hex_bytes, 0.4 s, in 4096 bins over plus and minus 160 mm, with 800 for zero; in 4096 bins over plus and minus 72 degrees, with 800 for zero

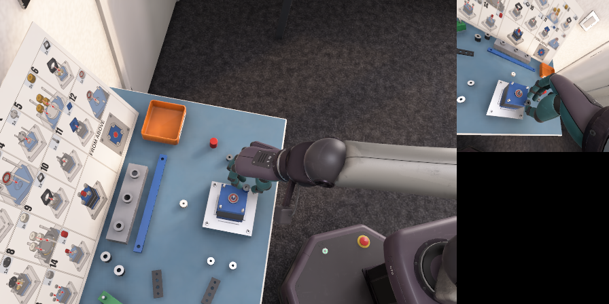R 86 803 300, 0 100 -1, -89 1 46, 17, tips 15 31 124, 24 62 125, 6 62 125, -10 40 66, -22 39 59. Base. Camera 925, 5 91 42, 100 -6 0

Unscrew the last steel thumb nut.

8038027FA803803B49D34800800800800800800800800800800800800800800800800800800
